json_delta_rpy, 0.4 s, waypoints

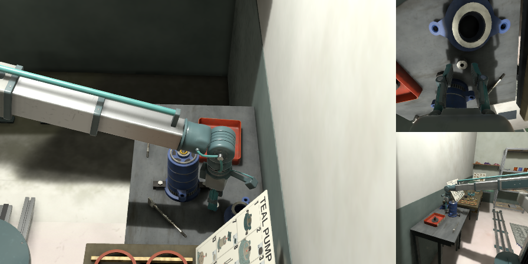R 849 -74 2, 0 0 -100, -33 -94 0, 40. Base. Camera 745 -977 1252, 3 68 -73, 100 0 4

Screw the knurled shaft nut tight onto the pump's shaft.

{"arm": {"position": {"x": -1.0, "y": 0.1, "z": -26.4}, "rotation": {"roll": 0.0, "pitch": 0.0, "yaw": -0.1}}}
